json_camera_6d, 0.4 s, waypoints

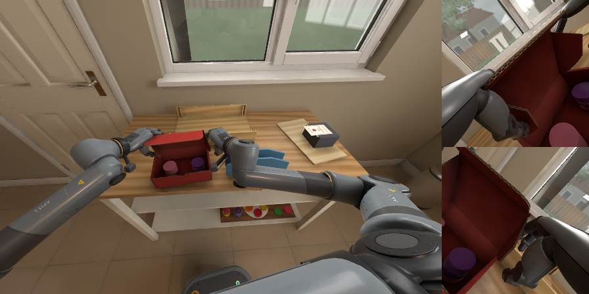R -31 -3 609, -20 33 92, -43 -87 22, 49, tips 17 18 124, 27 87 125, 6 78 125, -15 79 121. L -254 -2 592, 17 33 93, -36 90 -26, 48, tips 17 -16 124, 27 -83 124, 6 -78 124, -15 -76 121. Base. Camera 565, 0 -71 -71
{"right": {"position": [-0.031, -0.003, 0.609], "rotation": [-0.881, 0.352, -0.316, -0.430, -0.875, 0.223], "gripper": 0.049, "thumb": [0.017, 0.018, 0.124], "index": [0.027, 0.087, 0.125], "middle": [0.006, 0.078, 0.125], "ring": [-0.015, 0.079, 0.121]}, "left": {"position": [-0.254, -0.002, 0.592], "rotation": [0.919, 0.286, -0.270, -0.356, 0.898, -0.259], "gripper": 0.048, "thumb": [0.017, -0.016, 0.124], "index": [0.027, -0.083, 0.124], "middle": [0.006, -0.078, 0.124], "ring": [-0.015, -0.076, 0.121]}, "base": [0.000, 0.000, 0.000]}

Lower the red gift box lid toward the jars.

{"right": {"position": [-0.037, 0.006, 0.611], "rotation": [-0.865, 0.382, -0.326, -0.466, -0.853, 0.236], "gripper": 0.033, "thumb": [0.017, 0.015, 0.124], "index": [0.026, 0.069, 0.124], "middle": [0.006, 0.079, 0.125], "ring": [-0.015, 0.079, 0.121]}, "left": {"position": [-0.252, 0.013, 0.606], "rotation": [0.920, 0.307, -0.242, -0.369, 0.886, -0.281], "gripper": 0.041, "thumb": [0.017, -0.020, 0.123], "index": [0.027, -0.079, 0.124], "middle": [0.006, -0.078, 0.124], "ring": [-0.015, -0.075, 0.121]}, "base": [0.000, 0.000, 0.000]}
